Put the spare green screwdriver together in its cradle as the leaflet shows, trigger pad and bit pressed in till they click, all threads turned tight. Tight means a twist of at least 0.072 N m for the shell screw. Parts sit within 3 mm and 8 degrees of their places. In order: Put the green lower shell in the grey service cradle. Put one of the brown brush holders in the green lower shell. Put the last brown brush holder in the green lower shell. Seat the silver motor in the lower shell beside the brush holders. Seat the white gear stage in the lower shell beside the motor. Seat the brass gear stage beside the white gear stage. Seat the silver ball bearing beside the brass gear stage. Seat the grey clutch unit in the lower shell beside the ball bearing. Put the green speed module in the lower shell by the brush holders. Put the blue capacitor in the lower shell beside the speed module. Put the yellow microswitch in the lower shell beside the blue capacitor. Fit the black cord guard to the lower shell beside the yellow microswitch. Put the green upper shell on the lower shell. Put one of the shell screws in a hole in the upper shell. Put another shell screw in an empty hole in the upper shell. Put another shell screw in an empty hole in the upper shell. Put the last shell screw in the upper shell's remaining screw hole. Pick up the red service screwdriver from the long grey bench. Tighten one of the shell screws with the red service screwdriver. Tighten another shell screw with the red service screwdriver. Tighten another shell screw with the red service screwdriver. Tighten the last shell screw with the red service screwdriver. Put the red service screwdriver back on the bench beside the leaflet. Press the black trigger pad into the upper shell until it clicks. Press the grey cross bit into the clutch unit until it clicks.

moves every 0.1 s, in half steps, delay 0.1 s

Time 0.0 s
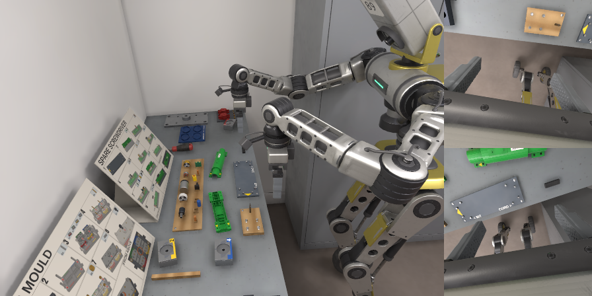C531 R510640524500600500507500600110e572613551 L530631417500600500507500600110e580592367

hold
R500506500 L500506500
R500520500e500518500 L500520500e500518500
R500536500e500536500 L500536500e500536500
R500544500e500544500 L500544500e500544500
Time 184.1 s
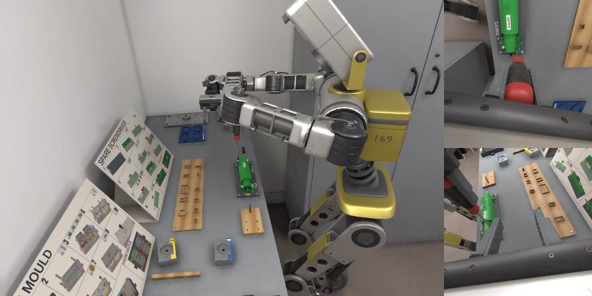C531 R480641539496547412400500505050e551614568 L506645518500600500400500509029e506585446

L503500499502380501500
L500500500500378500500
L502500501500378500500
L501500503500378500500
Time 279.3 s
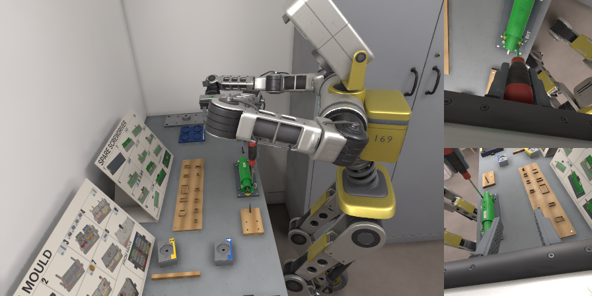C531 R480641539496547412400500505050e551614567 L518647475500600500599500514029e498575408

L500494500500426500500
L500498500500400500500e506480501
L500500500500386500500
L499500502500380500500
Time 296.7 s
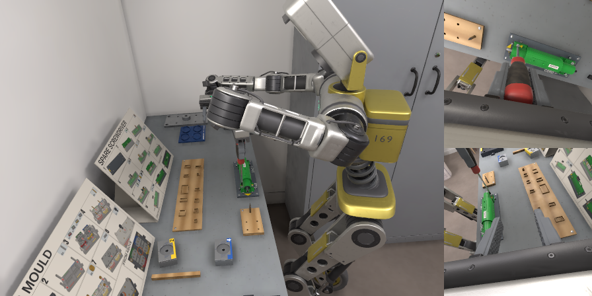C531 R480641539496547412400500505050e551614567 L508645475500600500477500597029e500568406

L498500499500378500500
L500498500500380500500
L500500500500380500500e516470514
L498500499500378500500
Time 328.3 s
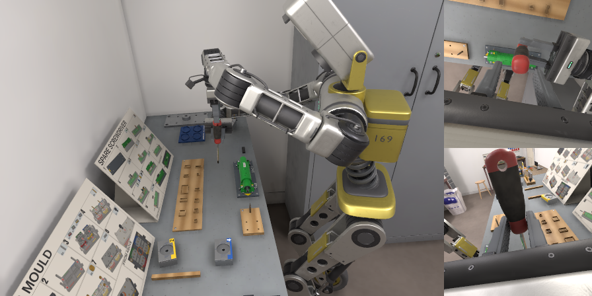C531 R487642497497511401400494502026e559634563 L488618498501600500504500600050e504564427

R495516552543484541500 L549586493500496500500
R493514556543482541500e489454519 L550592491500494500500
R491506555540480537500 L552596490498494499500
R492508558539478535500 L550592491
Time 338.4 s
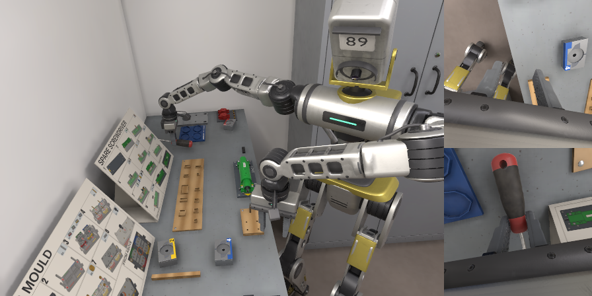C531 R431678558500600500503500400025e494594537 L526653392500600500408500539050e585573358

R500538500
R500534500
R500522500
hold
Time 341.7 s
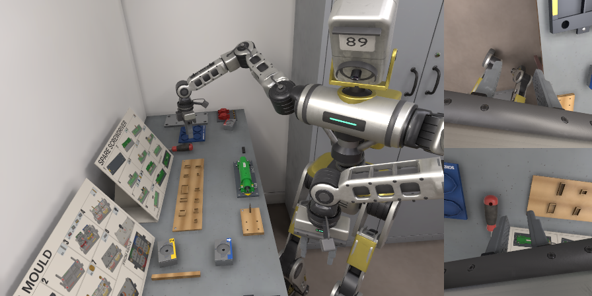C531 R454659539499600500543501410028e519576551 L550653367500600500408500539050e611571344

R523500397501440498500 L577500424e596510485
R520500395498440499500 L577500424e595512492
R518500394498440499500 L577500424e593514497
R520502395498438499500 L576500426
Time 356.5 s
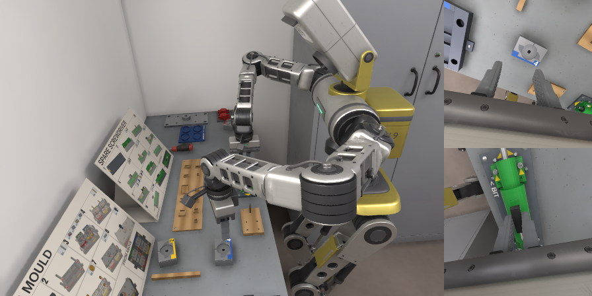C531 R512670491500600500400500496013e527587556 L492653395500600500475500597050e539580344

hold
R500502500498500499500
R501504498
R503512499497500501500
R503520499
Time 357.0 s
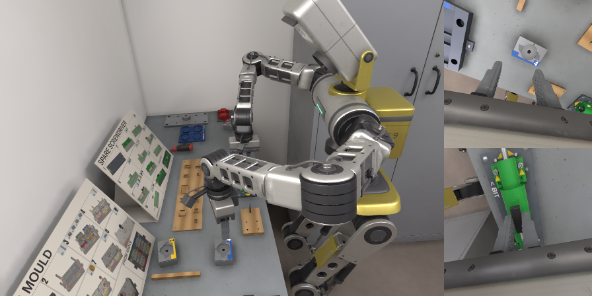C531 R512670491500600499400500496013e527587557 L492653395500600500475500597050e539580344

R500526500
R500526500
R500526500
R500532500e494512493
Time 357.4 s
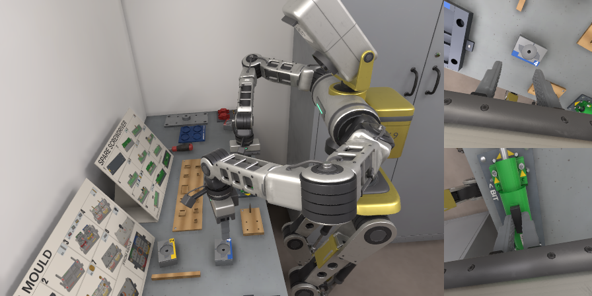C531 R512674491499600498400499496013e526590556 L492652395500600500475500597050e539580344

R500534500
R501528503
hold
hold
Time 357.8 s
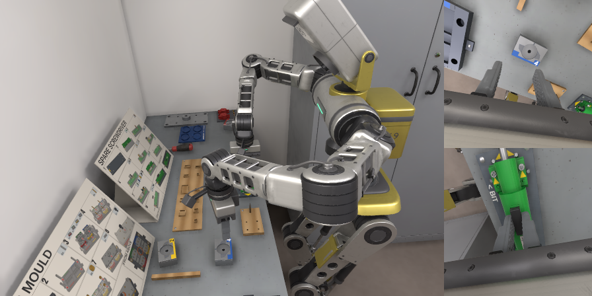C531 R512675491499600498400499496013e526590556 L492653395500600500475500597050e539580344

R501518503
R501510503
R501500503
R501494503
R499492502
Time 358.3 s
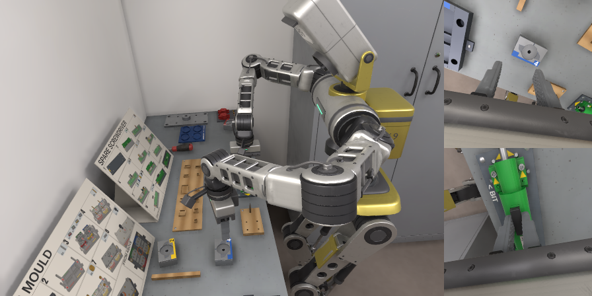C531 R512675491499600498400499496013e526590556 L492653395500600500475500597050e539580344

hold
hold
hold
R500500500
R500502500502500501515
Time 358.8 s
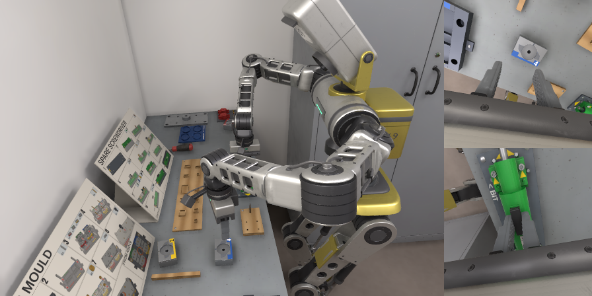C531 R512675491500600498400500496013e527589556 L492652395500600500475500597050e539580344

R500502500
hold
hold
hold
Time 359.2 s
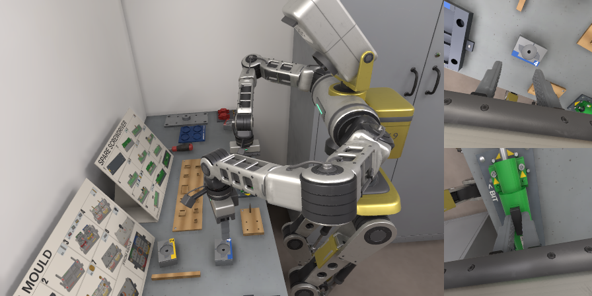C531 R512675491499600498400499496013e526590556 L492653395500600500475500597050e539580344

hold
hold
hold
R501482503500498500500 L507506514507488499476
R501464507500492500527 L515512531514476497500
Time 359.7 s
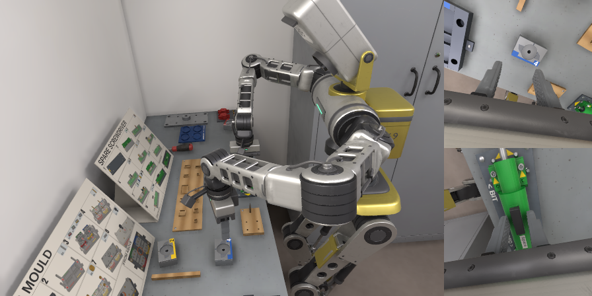C531 R512675491499600499400499496028e526590556 L492653395500600500475500597050e539580344

R501462527500472500500 L522516549521464496500
R501472548501450498500 L525520561527454494500
R500480559500438500500e542484544 L528522567527450492500
R500484559500436500500 L529524567528450491500
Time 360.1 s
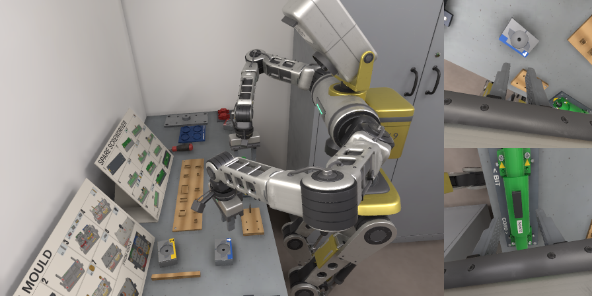C531 R512668497500600499403500476055e531586562 L496656404501599514451488586026e539582343

R500484559500436500500 L530522566532450488500
R502484560502436501500 L528522565532450486500
R502484560502436501500 L528520567530452482500
R500484559500436500500 L528520567529454480500
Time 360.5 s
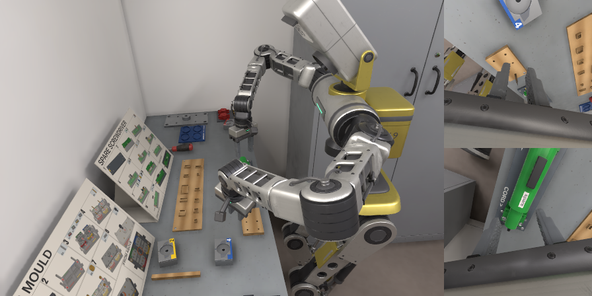C531 R513664510500600499424499435055e542584571 L502661419501593536422478559026e540587342

R499484561500436500500 L528520567530454476500e492520503
R499484561502436501500e551498529 L530520566531456474500e489518506
R502484560502436501500 L528518565531458474500e484518511
R499482556502438501500 L527518562529460473500e484524511
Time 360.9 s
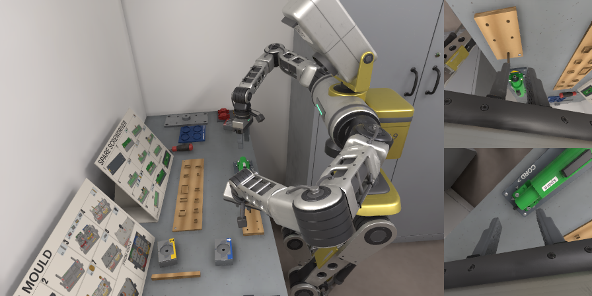C531 R513661523500600499462499408055e553585579 L508665433500583556404484524026e537591343

R500486550502446501500 L523516552526466476500
R500488539500458500500 L516510538519474482500
R501494522500476500500 L509504519510486491500
L504502506503496497500
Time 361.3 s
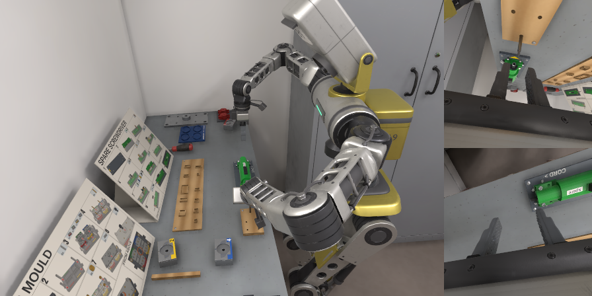C531 R513658533500600499500499400055e563587584 L513668444498572570400499498026e534596345

hold
L498500499
L498502499
L498516499e497514501
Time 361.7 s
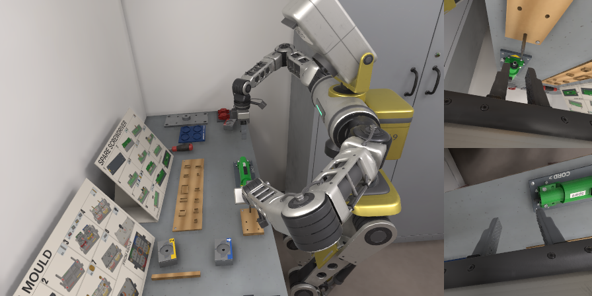C531 R513658534500600500504500400055e564587584 L514669445497571571400500496026e534596345

Re498504499 L498528499e499528502
L500536500e497526503
L500538500e492520508
L500538500e492520508
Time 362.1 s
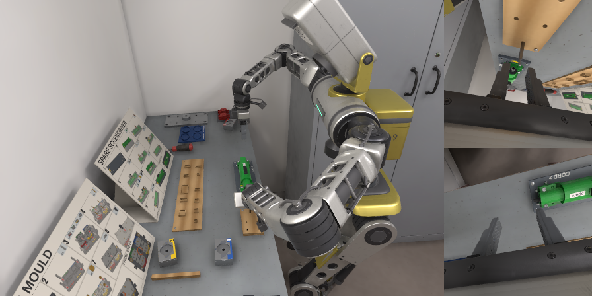C531 R513657534500600500504500400055e563588584 L513674445497571571400500496026e534600346

L498532499e493514506
L498520499e496510505
hold
L500500500499500502500
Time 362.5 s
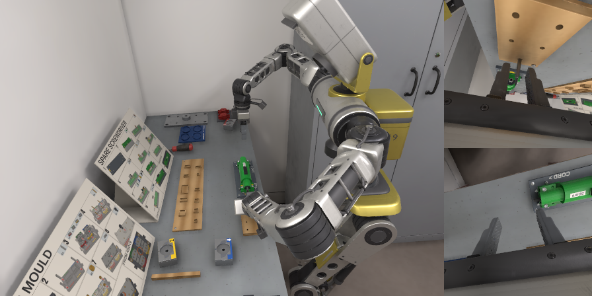C531 R513658534500600500504500400055e564588584 L513680445497571571400500496026e532603347

L500500500499500502474
hold
hold
hold
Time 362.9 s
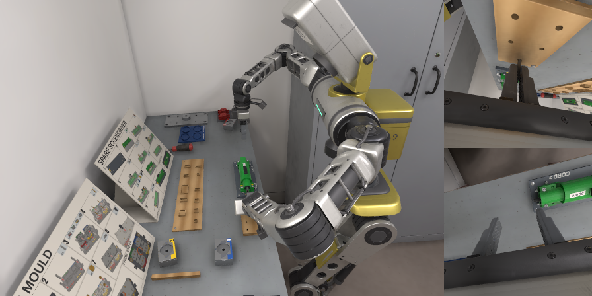C531 R513658534500600500504500400055e564588584 L513680445497571570400499496005e532603347

hold
hold
L500482500
L500464500
L500448500
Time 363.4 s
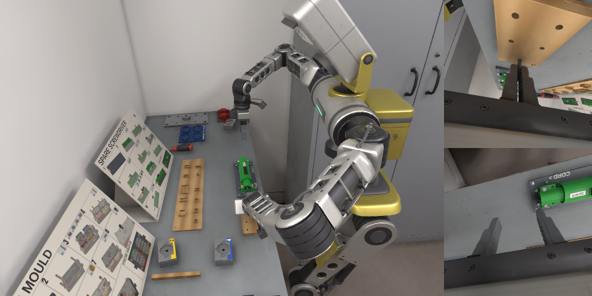C531 R513658534500600500504500400055e564588584 L513679445497571570400499496004e533603347

L502442501500496496500
L500448504502482481500
L501462507501468468500
L500478509501460459500e493484506
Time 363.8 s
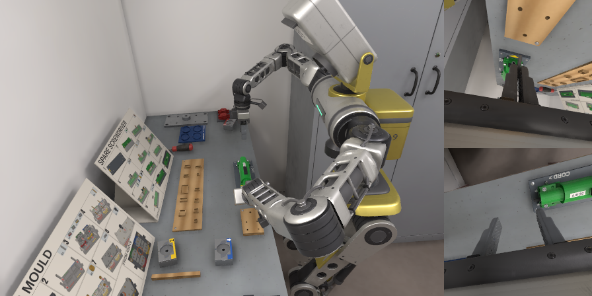C531 R513658534500600500504500400055e564588584 L513668445497571570401505490004e535598344

L500490511502456455500e489486510
L500498511502454455500
R500500500 L500500511502454455500
L500500509502454455500
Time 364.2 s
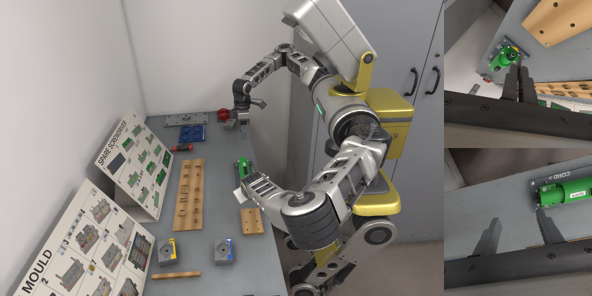C531 R513658534500600500504500400055e563587584 L513665447497571570415535461004e533596346

L500502509502454455500
L500504511502454455500
L500504511502454455500e489498510
L500504509502454455500e490496507
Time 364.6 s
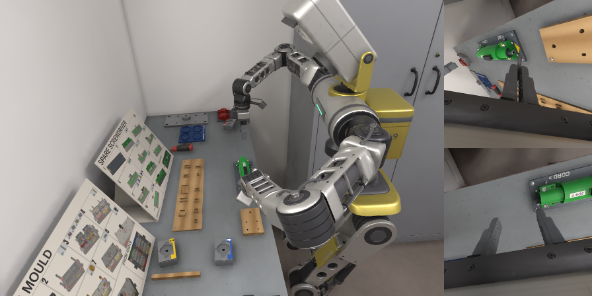C531 R513658534500600500504500400055e563587584 L513665449497571570448559438004e532596347

L500504509502454455500
L500504511502454455500
L500504511502454455500
L500502509502454455500
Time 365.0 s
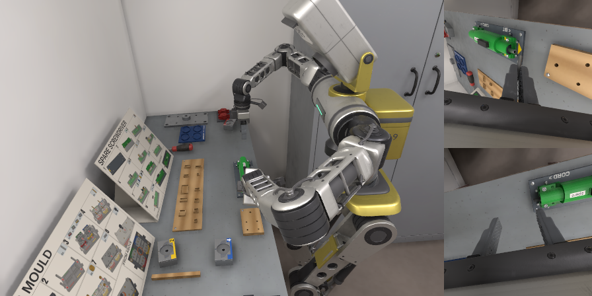C531 R513657534500600500504500400055e563588584 L513666451497571570493570429004e530597349

L500504509503454453500e493504506
L500504511503454453500
L498502510502454455500
L499502508502454455500
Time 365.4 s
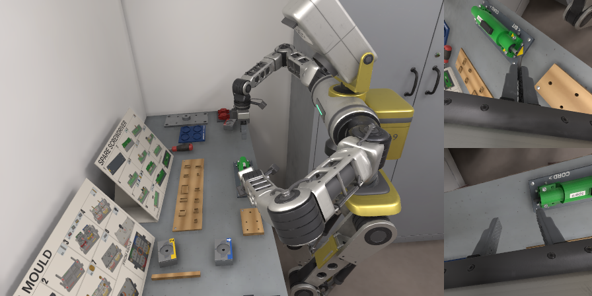C531 R513658534500600500504500400055e564588584 L513667454497571571540565436004e528598350

L500504509502454455500
L500504509502454455500e495510507
L500504509502456455500
L500502511502456455500
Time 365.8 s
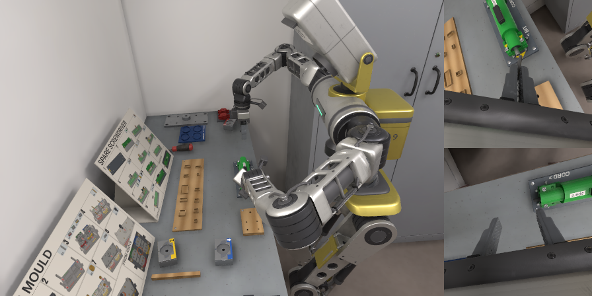C531 R513658534500600500504500400055e564588584 L513668455497571570578546457004e528601351

L500504511503454453500
L500506509501454452500
L500510509501456457500
L499522506500468470500
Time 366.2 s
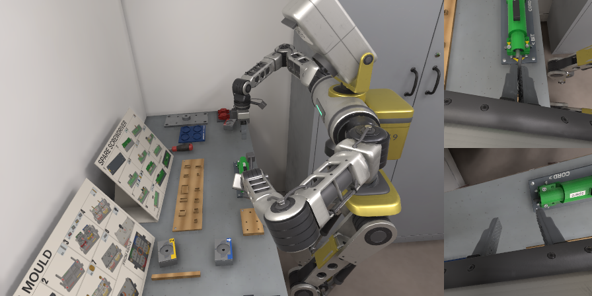C531 R513658534500600500504500400055e564588584 L513668458498571571598516488004e527605352

L500532504501482483500
L502522501
L500508500
L498500499500500500500
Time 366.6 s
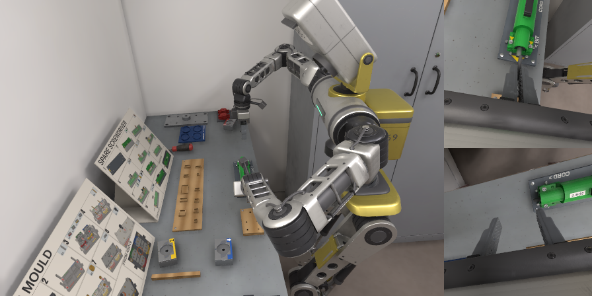C531 R513658534500600500504500400055e564588584 L513673459497571571600500503004e527609353

L500500500
L500502500
L499514502e504518502
L500526504e505532502
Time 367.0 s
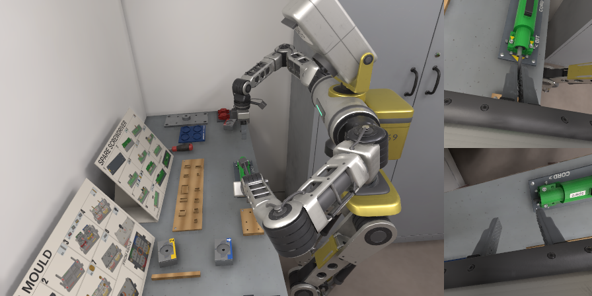C531 R513658534500600500504500400055e564588584 L513673459497571571600500503004e527609353

L500534504e504532506
L498532504e505534509
L499520508e503528508
L499512513e500522511
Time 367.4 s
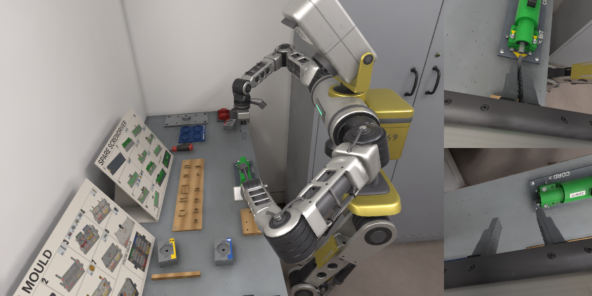C531 R513658534500600500504500400055e564588584 L513680460497571571600500503004e528616354

L499502517e497518512
L500500515e498516510
L500500509e499512506
L500500509500500500500
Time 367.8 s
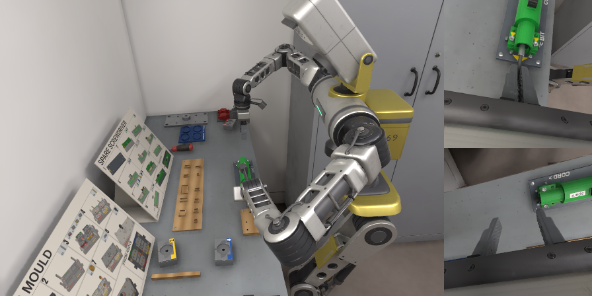C531 R513658534500600500504500400055e564588584 L513681462497571570600500503004e528620356

hold
hold
L499500497
L500498489
